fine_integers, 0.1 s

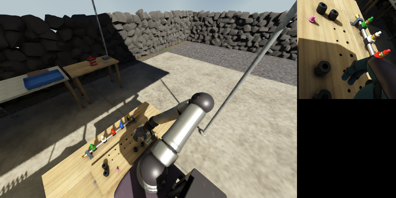R 310 -141 82, -1 -2 -100, 61 79 -2, 48, tips 15 15 124, 24 79 125, 6 78 126, -10 41 66, -21 39 60. Base. Camera -3 91 886, 51 -53 -68, -72 -69 0
30966,-14072,8230,10120,29735,-293,4849,1503,1487,12401,2399,7855,12517,625,7816,12553,-973,4053,6606,-2142,3945,5956,0,0,0

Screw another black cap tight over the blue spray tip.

29233,-13899,6426,3059,31302,-213,4849,1453,1477,12406,2394,7837,12515,631,7882,12565,-975,4072,6562,-2107,3950,5905,16,-4,-5
